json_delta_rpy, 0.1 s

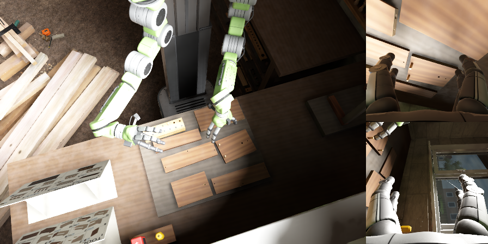R 517 -294 1121, 53 85 0, 0 0 100, 126, tips 18 -75 146, 18 74 147, -18 74 147, -18 -74 147. L 471 11 908, 18 4 -98, -41 91 -4, 126, tips 18 74 146, 18 -74 147, -18 -74 146, -18 74 146. Base. Camera 901 -286 2208, -37 9 -92, 29 96 -2

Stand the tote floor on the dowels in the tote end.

{"left": {"position": {"x": -11.5, "y": 2.6, "z": -1.6}, "rotation": {"roll": -0.5, "pitch": 0.6, "yaw": 7.5}}}
